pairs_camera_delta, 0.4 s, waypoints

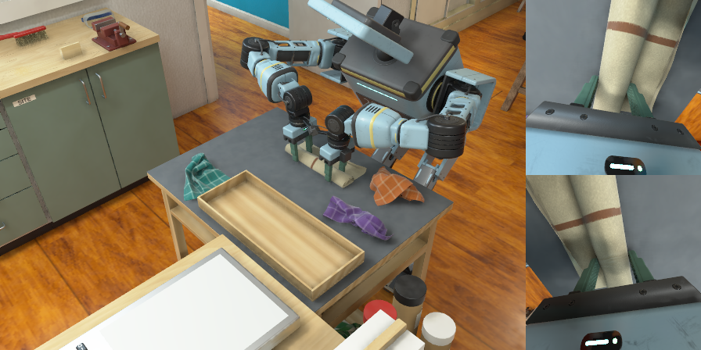R 134 -72 1743, 11 81 58, -76 45 -48, 53. L 231 -6 1649, 2 75 66, 76 -44 47, 53. Base. Camera 1890, -6 -79 -62

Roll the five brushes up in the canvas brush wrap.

R: position x=+0 y=+0 z=+0 rotation rx=-0.1 ry=+0.0 rz=+0.0 grip=-6 | L: position x=+0 y=+0 z=+0 grip=-4
